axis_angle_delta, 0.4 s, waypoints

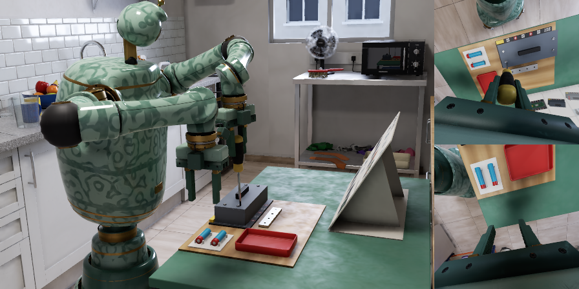R 417 -338 177, 0 1 -100, 99 -11 0, 50. L 434 -89 224, 4 1 -100, 54 84 3, 29. Base. Camera 767 -1376 568, -28 93 -24, 96 28 -3

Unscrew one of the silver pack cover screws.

right position: 0.0 -0.1 0.0
left position: -0.3 -0.3 -0.2; rotation: -0.03 0.01 1.00 44.1; gripper: 1.9
base: 0.0 0.0 0.0
